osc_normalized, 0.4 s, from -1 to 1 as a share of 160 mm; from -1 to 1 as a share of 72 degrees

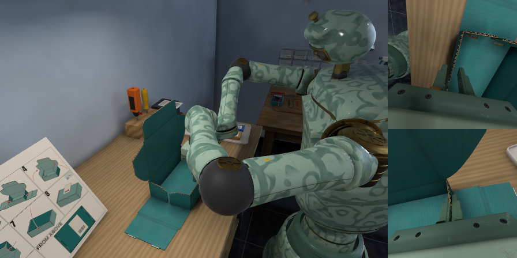R 557 21 38, 67 -9 -74, -13 -99 0, 2. L 466 175 66, 0 0 -100, 99 -12 0, 25. Base. Camera 310 728 576, 27 -83 -49, -95 -30 -1

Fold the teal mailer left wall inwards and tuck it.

[0.002, -0.005, -0.001, -0.001, -0.002, -0.004, 1.00, 0.119, 0.286, 0.216, 0.000, 0.001, -0.226, 0.89, 0.000, 0.000, 0.000]
